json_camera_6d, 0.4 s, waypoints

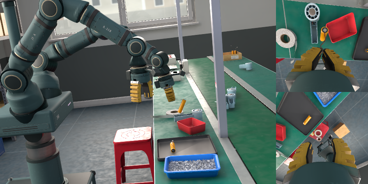R 18 21 1282, 11 97 23, -61 25 -75, 49. L 163 31 1625, 31 93 18, -13 23 -96, 1. Camera 562, -12 -97 -23
{"right": {"position": [0.018, 0.021, 1.282], "rotation": [0.783, 0.056, -0.619, -0.612, 0.251, -0.750], "gripper": 0.049}, "left": {"position": [0.163, 0.031, 1.625], "rotation": [0.944, -0.271, -0.190, -0.128, 0.232, -0.964], "gripper": 0.001}}

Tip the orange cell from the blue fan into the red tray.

{"right": {"position": [0.056, 0.067, 1.305], "rotation": [0.561, 0.127, -0.818, -0.819, 0.226, -0.527], "gripper": 0.048}, "left": {"position": [0.177, 0.051, 1.580], "rotation": [0.847, -0.295, -0.443, -0.380, 0.249, -0.891], "gripper": 0.000}}
